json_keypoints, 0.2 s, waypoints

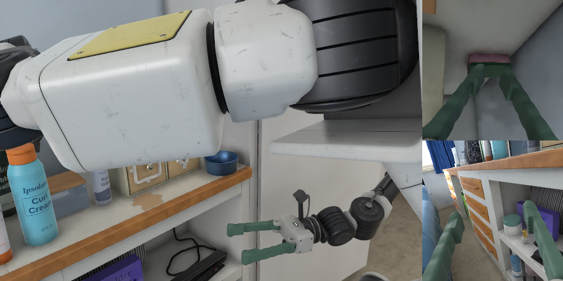R 382 130 654, 46 89 3, 89 -46 -1, 90. L 817 283 818, 36 -51 -78, 93 28 25, 23. Camera -45 587 1126, 70 -63 -33, -67 -74 -4
{"right": {"points": [326.8, 23.4, 650.0, 333.7, 155.2, 654.4, 431.1, 104.2, 653.2]}, "left": {"points": [773.6, 344.3, 911.7, 837.0, 288.8, 823.7, 797.1, 276.7, 813.0]}}

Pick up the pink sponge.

{"right": {"points": [326.8, 23.4, 648.7, 333.7, 155.2, 653.0, 431.1, 104.2, 651.7]}, "left": {"points": [773.2, 344.3, 910.1, 836.9, 288.8, 822.3, 797.0, 276.6, 811.6]}}
